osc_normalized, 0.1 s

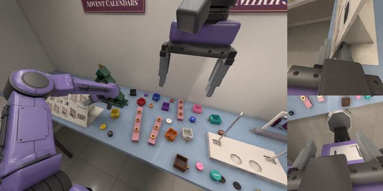R 358 22 1338, 0 0 -100, 0 -100 0, 94. L 456 563 1007, -31 80 -51, 87 2 -50, 24. Base. Camera 130 33 1470, 72 30 -62, 38 -93 0

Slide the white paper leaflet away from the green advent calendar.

[0.000, 0.000, 0.000, 0.000, 0.000, 0.000, -1.00, 0.000, 0.000, 0.000, 0.000, 0.000, 0.000, 0.55, 0.000, 0.000, 0.000]
